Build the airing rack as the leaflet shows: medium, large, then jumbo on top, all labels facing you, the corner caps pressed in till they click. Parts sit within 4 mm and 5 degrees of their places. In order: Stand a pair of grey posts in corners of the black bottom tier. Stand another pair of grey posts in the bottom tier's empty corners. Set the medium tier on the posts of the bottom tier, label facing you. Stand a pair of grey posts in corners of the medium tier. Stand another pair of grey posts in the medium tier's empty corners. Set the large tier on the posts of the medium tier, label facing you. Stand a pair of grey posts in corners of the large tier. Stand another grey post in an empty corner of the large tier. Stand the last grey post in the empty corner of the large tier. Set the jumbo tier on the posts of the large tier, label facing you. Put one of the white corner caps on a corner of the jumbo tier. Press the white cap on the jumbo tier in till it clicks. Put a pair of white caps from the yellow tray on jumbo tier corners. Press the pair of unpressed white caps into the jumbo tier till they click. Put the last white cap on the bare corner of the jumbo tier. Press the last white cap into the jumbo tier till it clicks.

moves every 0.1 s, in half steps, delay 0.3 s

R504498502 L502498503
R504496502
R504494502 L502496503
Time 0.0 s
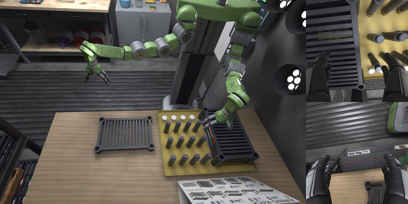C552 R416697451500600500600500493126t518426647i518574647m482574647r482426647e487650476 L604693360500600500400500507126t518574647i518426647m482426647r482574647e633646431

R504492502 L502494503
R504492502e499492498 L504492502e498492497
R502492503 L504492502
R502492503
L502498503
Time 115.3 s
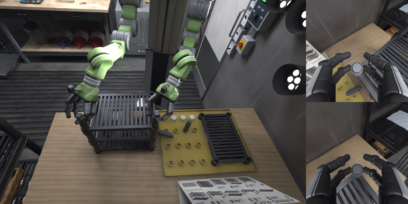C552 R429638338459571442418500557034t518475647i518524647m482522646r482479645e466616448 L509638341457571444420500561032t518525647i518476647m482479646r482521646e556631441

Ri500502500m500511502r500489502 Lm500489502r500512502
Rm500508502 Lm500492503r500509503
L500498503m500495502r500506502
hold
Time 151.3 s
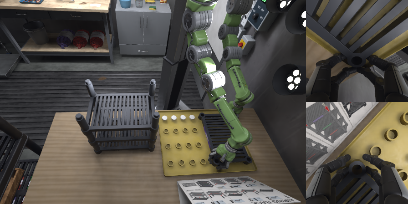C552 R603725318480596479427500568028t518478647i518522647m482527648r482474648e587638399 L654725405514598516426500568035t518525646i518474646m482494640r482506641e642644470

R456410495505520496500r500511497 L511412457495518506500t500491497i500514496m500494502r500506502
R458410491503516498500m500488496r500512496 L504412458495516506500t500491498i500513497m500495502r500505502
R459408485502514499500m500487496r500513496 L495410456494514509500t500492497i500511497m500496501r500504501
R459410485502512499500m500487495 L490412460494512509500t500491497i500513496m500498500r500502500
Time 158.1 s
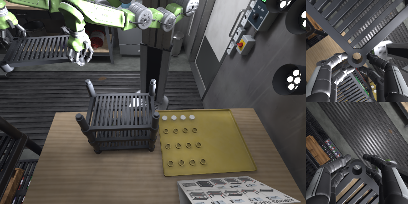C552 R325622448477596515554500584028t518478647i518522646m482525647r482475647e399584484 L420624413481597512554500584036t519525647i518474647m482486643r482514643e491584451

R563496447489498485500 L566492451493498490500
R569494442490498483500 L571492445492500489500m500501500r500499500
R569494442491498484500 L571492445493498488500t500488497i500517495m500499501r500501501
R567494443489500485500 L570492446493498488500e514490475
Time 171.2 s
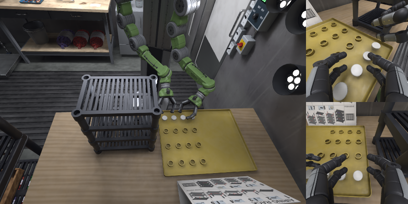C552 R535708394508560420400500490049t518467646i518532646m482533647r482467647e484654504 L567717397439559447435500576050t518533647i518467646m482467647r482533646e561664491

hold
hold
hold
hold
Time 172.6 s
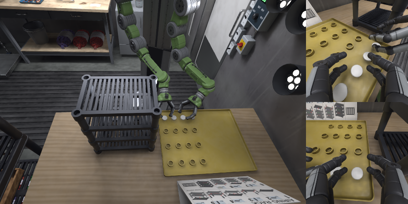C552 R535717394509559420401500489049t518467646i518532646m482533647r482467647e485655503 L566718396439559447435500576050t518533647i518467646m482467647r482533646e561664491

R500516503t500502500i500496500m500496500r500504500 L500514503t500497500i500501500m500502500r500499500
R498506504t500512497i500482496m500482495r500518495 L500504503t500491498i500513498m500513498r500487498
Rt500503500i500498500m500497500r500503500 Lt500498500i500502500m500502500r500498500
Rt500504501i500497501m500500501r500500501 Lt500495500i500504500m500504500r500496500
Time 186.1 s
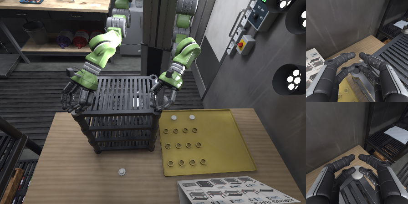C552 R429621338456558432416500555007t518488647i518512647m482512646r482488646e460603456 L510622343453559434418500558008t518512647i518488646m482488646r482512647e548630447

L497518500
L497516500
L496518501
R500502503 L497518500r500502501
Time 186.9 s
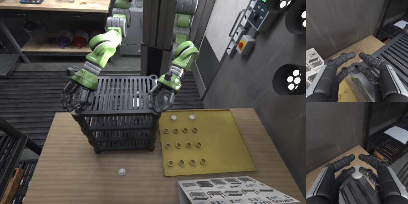C552 R430621339456558432416501555007t518488647i518512647m482512646r482488647e460603456 L509625342453558433418500558008t518512647i518488646m482489646r482509645e548631448

R496520498 L500500503r500506503
R495530496 L501492504r500506503
R495536496503500500500 L501484504m500497501r500506502e500496493
R495538496 Lm500499500r500502501e500498493
Lr500498499
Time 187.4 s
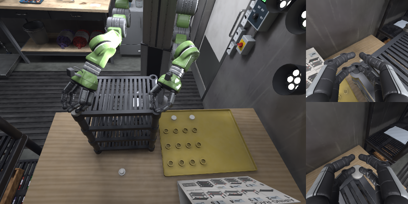C552 R430621338456558432416501555007t518488647i518512647m482512646r482488646e460603456 L509625342453558434418500558008t518512647i518488646m482489646r482510646e548631447

Lm500501500r500497499
R493536498
R496528501m500500502r500499502 L496500498
R497518502
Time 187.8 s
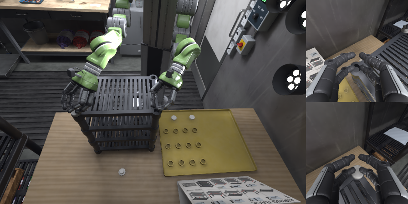C552 R430622338455557431416500555007t518488647i518512647m482513646r482488646e460603456 L510623343453558434418500558008t518512647i518488646m482487647r482515648e548630446

R497512502
R498506504
R498506504
hold
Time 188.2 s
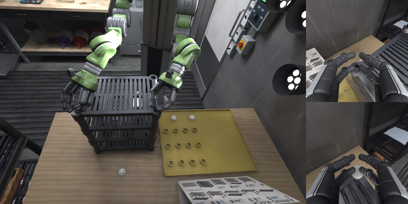C552 R430621338455558432416500555007t518488647i518512647m482512647r482488646e460603456 L510623343453558434418500558008t518512647i518488646m482488647r482513647e548630446

R498506504m500501500
hold
hold
R497512502r500499500
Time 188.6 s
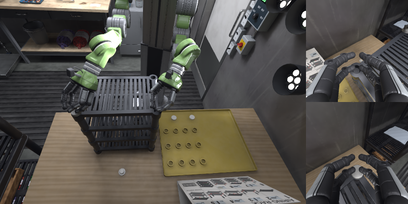C552 R430621338456559432416500555007t518488647i518512647m482512647r482488647e460603456 L509623342453559434418500558008t518512647i518488646m482488647r482513647e548630447

R496520501
R494528499
R493536498
R493544498
R492548496
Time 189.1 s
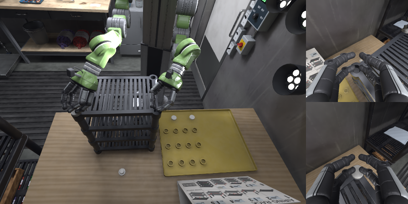C552 R430621338455558432416500555007t518488647i518512647m482512647r482488647e460603456 L510623343453558434418500558008t518512647i518488646m482488647r482513647e548630447

R494548495r500499501
hold
hold
R492546496m500500501
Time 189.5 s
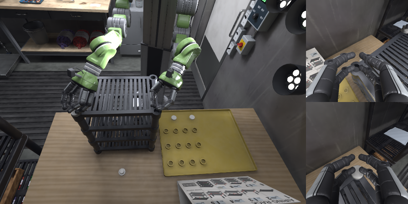C552 R429622338455557431416500555007t518488647i518512647m482512646r482488646e460604456 L510622343453558434418500558008t518512647i518488646m482488647r482513647e548630447

R494536499
R497524502
R497514502
R498504504
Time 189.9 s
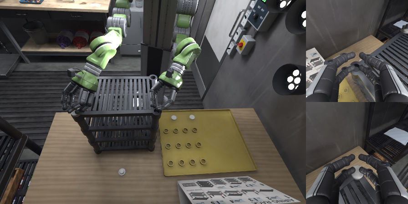C552 R430622338455557431416500555007t518488647i518512647m482512646r482488646e460603455 L510622343453558434418500558008t518512647i518488646m482488647r482513647e548630446

R499502506m500500501
hold
Rr500498501
hold
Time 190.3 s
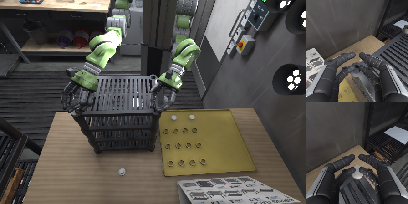C552 R430622338456559432416500555007t518488647i518512647m482512647r482488646e460603456 L509623342453559434418500558008t518512647i518488646m482488647r482513647e548630446

R498500504t500497500i500503500m500503501r500496501 L500498503t500502500i500497500m500497500r500502500
R498486504t500492500i500508500m500510500r500490501 L500488503t500508500i500492500m500492500r500507500
R500470503t500487500i500513500m500518500r500482500 L500476503t500513500i500486500m500487500r500513500
R501454504500498500500t500483500i500517500m500519499r500481499 L498464504t500517500i500483500m500483500r500517500
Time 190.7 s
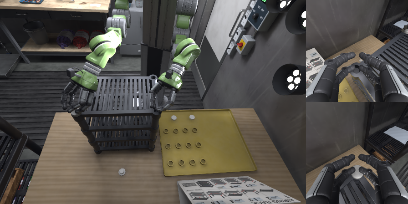C552 R430621338456559432416500555007t518488647i518512647m482512647r482488647e460603456 L509623342453559434418500558008t518512647i518488646m482488647r482513647e548631447

R510452510500496500500t500486500i500515500r500487499 L499460506t500514500i500485500m500485500r500515500
R532468524500492500500e509494513 L511474512502502499500e498486491
R558488535500488500500r500498500 L524496519503504500500e516500501
R581504542500484500500 L542516531503510500500e528514514
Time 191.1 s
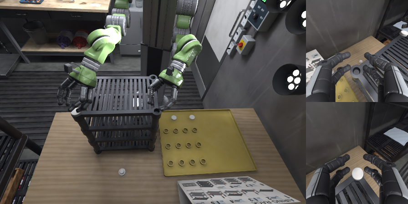C552 R430615338456559432416500554037t518473647i518526647m482529647r482471647e460600456 L509618342453558434418500558038t518528647i518474647m482474647r482526647e548628446

R594508547500480500500e516524518 L557534540502512499500e534526522
R601510550500480500500e515510521 L564546543502512499500e534536530
R601510550499480498500 L559554543502510499500
R599514551499480498500 L556562543502508499500
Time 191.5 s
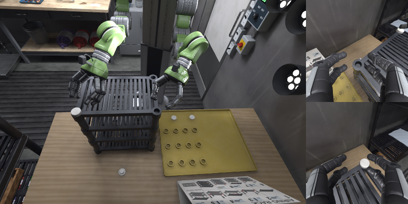C552 R444613345463559428411500545050t518467647i518533647m482533646r482467647e464604461 L516618347450560437421499562050t518533647i518467647m482467647r482533647e551628446

R597512551500480500500 L551564542500506497500
R597512551500480500500 L548566539500506497500
R598512549500480500500 L548568539
R598510549502480499500 L548570539500504500500
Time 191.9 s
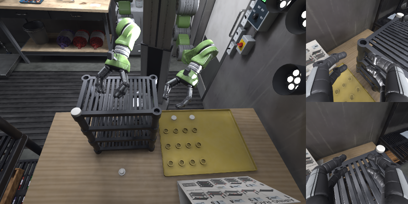C552 R466615355475559423405500532050t518467647i518533647m482533646r482467647e470610472 L529630356446560441426499567050t518533647i518467647m482467647r482533647e558636455

R598510549502480499500 L548570539500504500500
R598510549499480498500e528538521 L547570537500504500500e507514522
R598510549499480498500 L547570537500504500500
R597510548500482500500 L546570538
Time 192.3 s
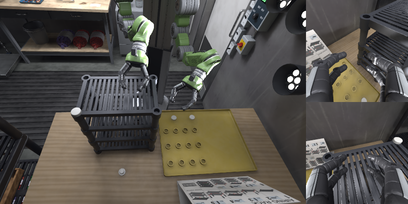C552 R487618365486559421401500517050t518467647i518533647m482533646r482467647e476616480 L539645364445561443428500569050t518533647i518467647m482467647r482533647e561644465

R597506548500482500500 L544568540500502500500
R598510549500482500500 L546572538500502500500
R595514549502482499500 L546572538500504500500
R590530545502482499500 L544572537
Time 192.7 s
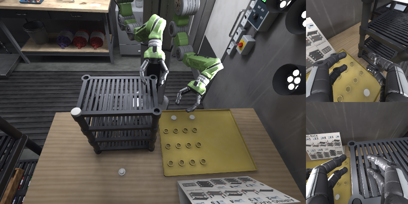C552 R509620375497559419400500504050t518467647i518533647m482533646r482467647e482623486 L550661372444560444429500571050t518533647i518467647m482467647r482533647e563650475

R584548543500482500500 L544570537500502500500
R572568537500484500500 L544570537498502501500
R561584532499488498500 L544570537
R549594526499490498500 L543572535500502500500
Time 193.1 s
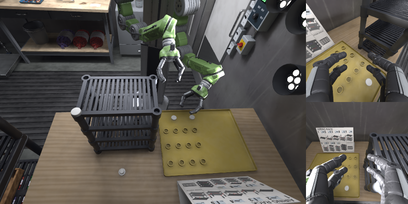C552 R530625385508559420400500490050t518467647i518533647m482533646r482467647e488625491 L560676379442560445431500572050t518533647i518467647m482467647r482533647e564654482

R539600523500492500500 L543572535500504500500
R531602519500492500500 L544572537
R527606517 L544572537499502498500
R521608512499494498500 L542570534
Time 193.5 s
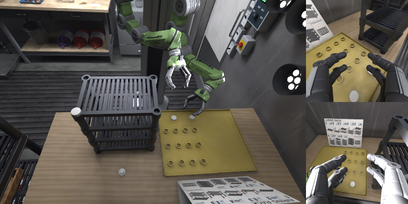C552 R542644391514559421402500482050t518467647i518533647m482533646r482467647e489634497 L569692387440559446432500574050t518533647i518467647m482467647r482533647e564657486

R518608511 L538568532500502500500
R513610511500496500500 L530556528
R510608510500496500500 L521542519
R508608507 L511526512500500497500
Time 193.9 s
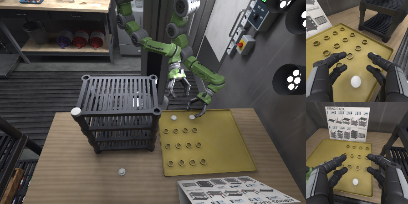C552 R548667393518559421402500478050t518467647i518533647m482533646r482467647e488642501 L579708394439559446434500575050t518533647i518467647m482467647r482533647e567660486

R505608506499498498500 L503514508
R502608506 L502504503
R502604506500498500500 L500502503
R501590504
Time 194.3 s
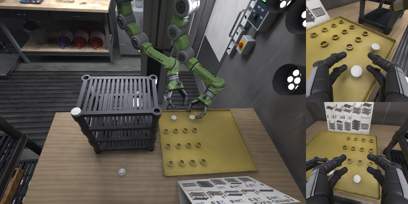C552 R551691395519559422403500476050t518467647i518533647m482533646r482467647e488649502 L583716397439559447434500576050t518533647i518467647m482467647r482533647e569661485

R501572504500498500500
R500546503
R500524503 L500498503
hold
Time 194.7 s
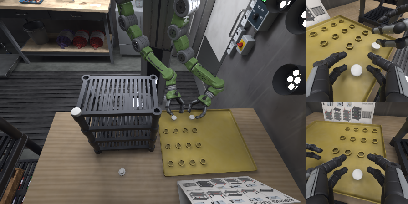C552 R552712395520559422403500475050t518467647i518533647m482533646r482467647e490653501 L583717397439559447434500575050t518533647i518467647m482467647r482533647e569661485

R498500504
hold
R498498501
hold
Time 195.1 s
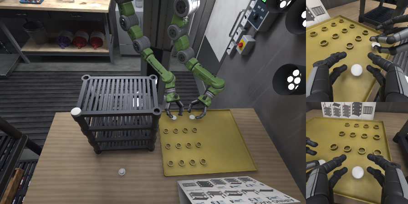C552 R552717395520559422403500475050t518467647i518533647m482533646r482467647e491653499 L583717397439559447434500575050t518533647i518467647m482467647r482533647e569661485

hold
hold
hold
R498498501
R497498500
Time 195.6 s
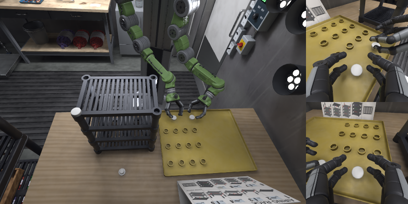C552 R552718395520559422403500475050t518467647i518533647m482533646r482467647e491653499 L583717397439559447434500575050t518533647i518467647m482467647r482533647e569661485

hold
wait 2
R497506502 L497508500
R497516502 L496518498
R498526501 L497528500
